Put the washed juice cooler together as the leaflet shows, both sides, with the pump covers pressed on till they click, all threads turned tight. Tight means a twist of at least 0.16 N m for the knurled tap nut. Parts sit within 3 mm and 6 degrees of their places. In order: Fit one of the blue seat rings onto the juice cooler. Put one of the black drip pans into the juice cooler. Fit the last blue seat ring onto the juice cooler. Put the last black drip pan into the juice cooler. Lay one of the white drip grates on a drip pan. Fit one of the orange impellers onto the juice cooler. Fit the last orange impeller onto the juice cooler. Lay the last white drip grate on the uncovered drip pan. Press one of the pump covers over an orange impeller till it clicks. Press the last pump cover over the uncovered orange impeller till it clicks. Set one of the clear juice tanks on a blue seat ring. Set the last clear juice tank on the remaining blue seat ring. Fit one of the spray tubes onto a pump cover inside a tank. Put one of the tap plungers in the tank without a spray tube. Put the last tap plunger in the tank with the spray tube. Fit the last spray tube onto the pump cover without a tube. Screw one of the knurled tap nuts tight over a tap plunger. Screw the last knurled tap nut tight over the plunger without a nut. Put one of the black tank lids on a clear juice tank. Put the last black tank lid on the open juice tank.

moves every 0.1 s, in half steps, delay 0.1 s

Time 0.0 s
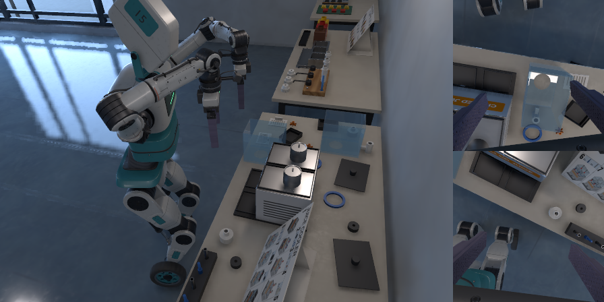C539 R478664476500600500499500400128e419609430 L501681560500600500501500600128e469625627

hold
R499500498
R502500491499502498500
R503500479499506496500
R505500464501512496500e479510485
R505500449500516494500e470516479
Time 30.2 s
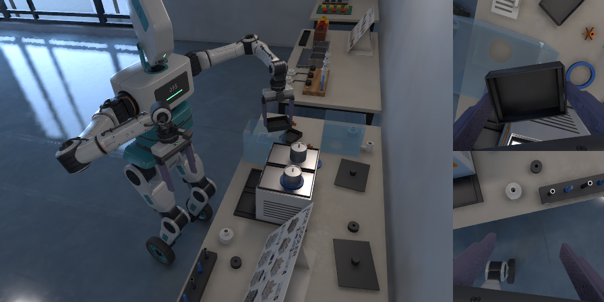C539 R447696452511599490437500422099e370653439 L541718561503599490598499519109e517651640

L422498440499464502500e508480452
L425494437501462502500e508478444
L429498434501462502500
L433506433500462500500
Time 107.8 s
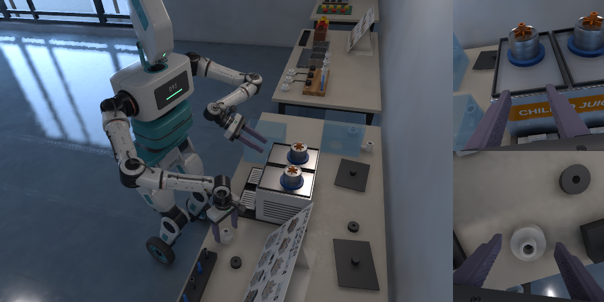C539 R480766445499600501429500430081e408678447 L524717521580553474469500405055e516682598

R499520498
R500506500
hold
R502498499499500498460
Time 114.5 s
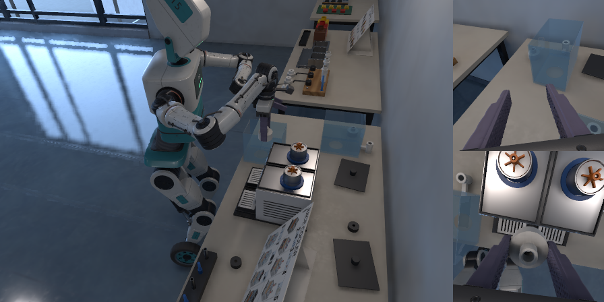C539 R525692505500600500471500404055e475647453 L557712590583553516519500402055e513680653

B560497449
B555497453
B549498459
B540499466
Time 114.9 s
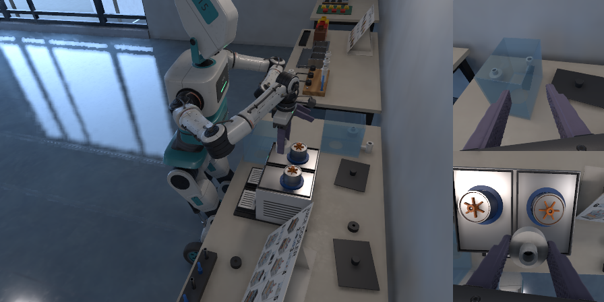C539 R540692485500600500457500410055e482647442 L585712564584553503503500400055e551680634

B530499474
B518500484
R499498502 L497498503 B507500494
hold
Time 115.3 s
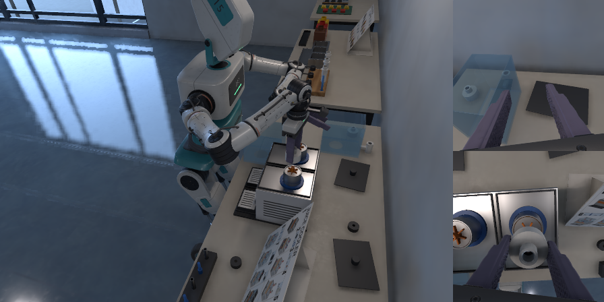C539 R546692474500600500449500414055e485647436 L597712549584554496495500400055e569680621

L499498502
hold
hold
hold
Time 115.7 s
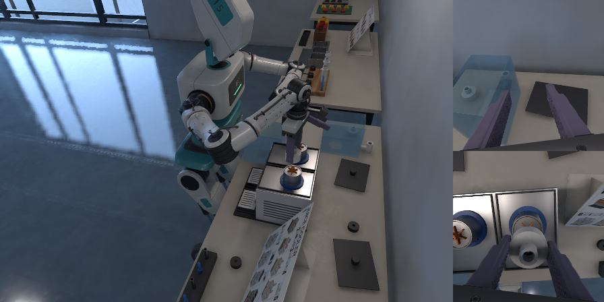C539 R546692474500600500449500414055e485647436 L597712549584553496495500400055e569680621

hold
R504514501
R507528502
R507534502
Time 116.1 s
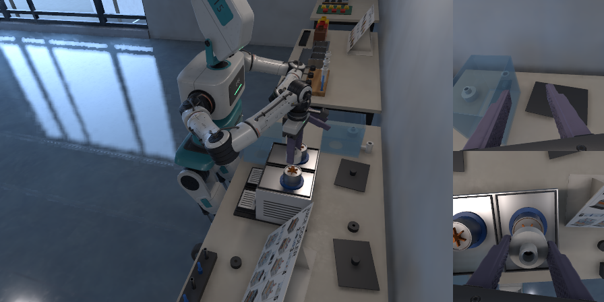C539 R546694474500600500449500414055e485648436 L597712549584553496495500400055e570680621

R502530501
R500520500
hold
hold
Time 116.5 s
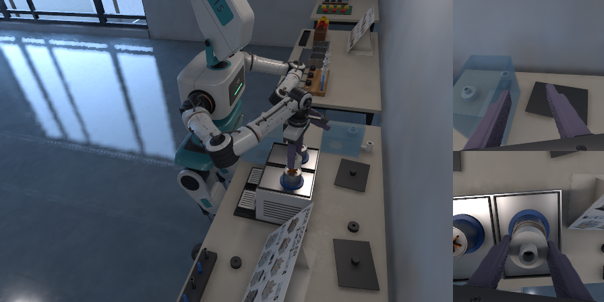C539 R547700474500600500449500414055e485650436 L597712549584553496495500400055e570680621

hold
R498506501
R498514501
R498520501
R500520500
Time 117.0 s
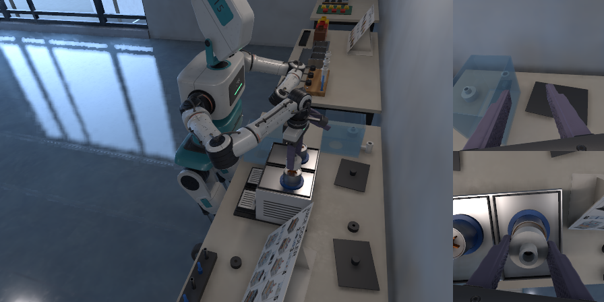C539 R547702474500600500449500414055e485651435 L597712549584553496495500400055e570680621

R499522498
R499524498
R500522500
R500516500
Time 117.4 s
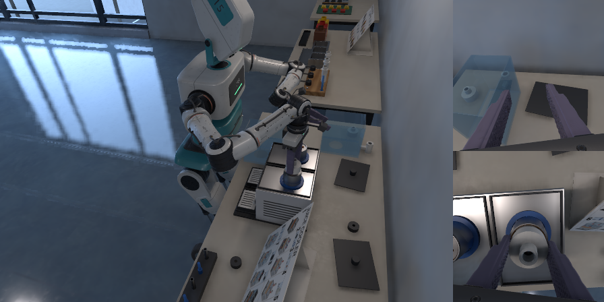C539 R547707474500600500449500414055e484653435 L597712549584553496495500400055e570680621

R500514500
R500514500
R500520500
R500526500
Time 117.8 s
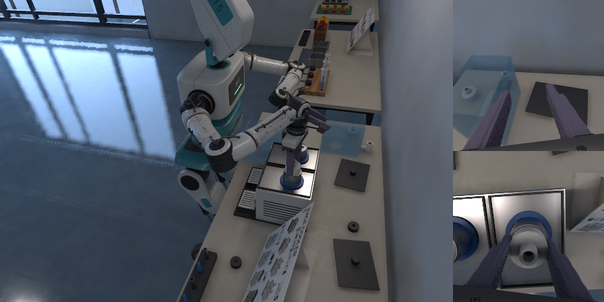C539 R547708474501600500449500414055e484654435 L597712549585553496495500400055e570680621

R500528500
hold
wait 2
R500516500
R500506500
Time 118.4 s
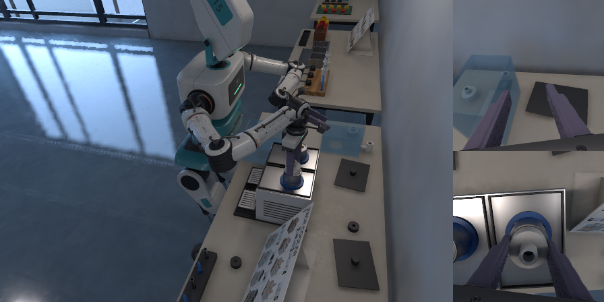C539 R547708474501600500449500414054e484654435 L597712550585553496495500400055e570680621

R500498500
R500492500
hold
hold
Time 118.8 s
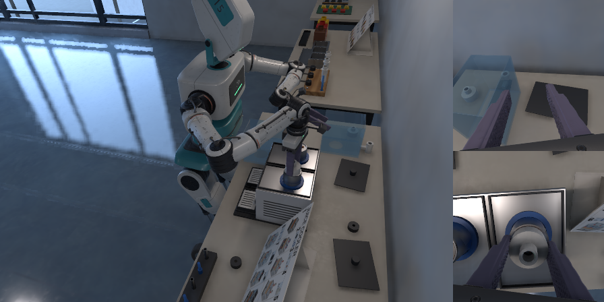C539 R547708474500600500449500414054e484655435 L597712549584553496495500400055e570680621

R500496500
R500498500500500500512 L501500502500500500527
R500500500 L502498508501494504500
R500496500 L502496516500488508500
R500480500 L506498531500480515500e505482505
R501458502e503478503 L511504549499474519500e508462514
